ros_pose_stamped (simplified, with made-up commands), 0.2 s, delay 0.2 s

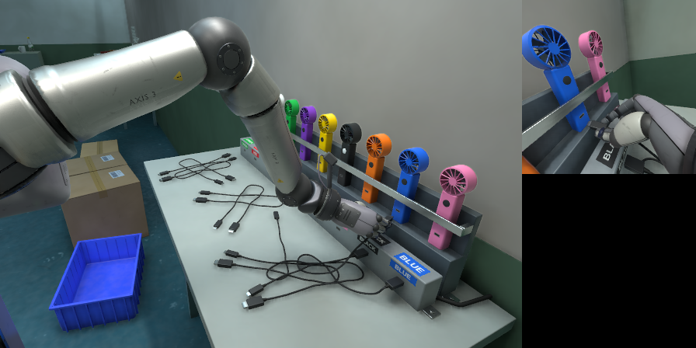R 657 -221 903, 87 4 -49, 4 -100 0, 2, tips 13 29 105, 14 50 106, 6 37 54, -8 35 49. Base. Camera 170 -573 1269, 45 78 -43, 87 -49 1
pose: {position: {x: 0.6569, y: -0.2214, z: 0.9035}, orientation: {x: -0.864, y: -0.020, z: -0.503, w: 0.009}}
gripper: {position: 0.0017}
thumb: {thumb_x: 0.0126, thumb_y: 0.0291, thumb_z: 0.1050}
index: {index_x: 0.0135, index_y: 0.0499, index_z: 0.1063}
middle: {middle_x: 0.0058, middle_y: 0.0370, middle_z: 0.0543}
ring: {ring_x: -0.0084, ring_y: 0.0346, ring_z: 0.0486}
base: {forward: 0.0000, left: 0.0000, turn_left: 0.000}

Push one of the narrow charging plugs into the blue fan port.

pose: {position: {x: 0.6486, y: -0.2180, z: 0.9209}, orientation: {x: -0.909, y: 0.024, z: -0.416, w: -0.011}}
gripper: {position: 0.0000}
thumb: {thumb_x: 0.0136, thumb_y: 0.0393, thumb_z: 0.1018}
index: {index_x: 0.0150, index_y: 0.0396, index_z: 0.1031}
middle: {middle_x: 0.0057, middle_y: 0.0369, middle_z: 0.0548}
ring: {ring_x: -0.0084, ring_y: 0.0346, ring_z: 0.0485}
base: {forward: 0.0001, left: 0.0000, turn_left: 0.000}
